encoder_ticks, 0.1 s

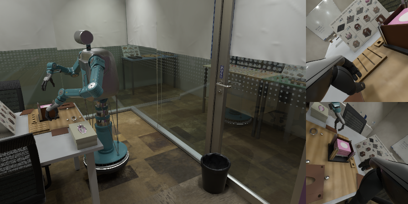R joints 21 50 -11 125 -115 80 172, 420 -248 951, 0 0 -100, 71 71 0, 96, tips 15 -20 119, 21 113 120, 4 113 121. L joints 38 60 -61 117 23 -58 62, 456 257 835, 2 -4 -100, -100 5 -2, 16, tips 16 -31 124, 22 -62 125, 4 -63 125. Torso joints 323. Base. Camera 530 2005 1517, -45 -82 -34, -87 49 -2
2281,2612,1928,3471,735,2953,4010,96,15,-20,119,21,113,120,4,113,121,2485,2725,1358,3384,2314,1383,2758,16,16,-31,124,22,-62,125,4,-63,125,323,0,0,2048

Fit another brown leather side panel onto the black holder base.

2282,2612,1927,3471,735,2954,4010,96,15,-20,119,21,113,120,4,113,121,2430,2803,1364,3357,2320,1501,2761,16,16,-31,124,22,-61,125,4,-63,125,323,0,0,2048
